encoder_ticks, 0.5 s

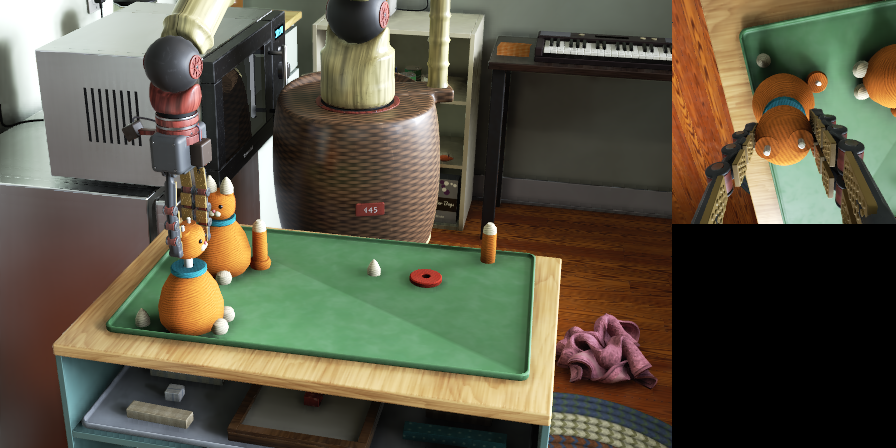R joints 32 34 21 71 -1 53 -94, 617 -377 982, 0 1 -100, -89 46 1, 55. Torso joints 268. Camera 1997 -322 1628, -90 12 -42, 13 99 0
2407,2439,2287,2859,2041,2656,979,55,268

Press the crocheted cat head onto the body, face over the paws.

2408,2444,2292,2859,2041,2642,979,44,268
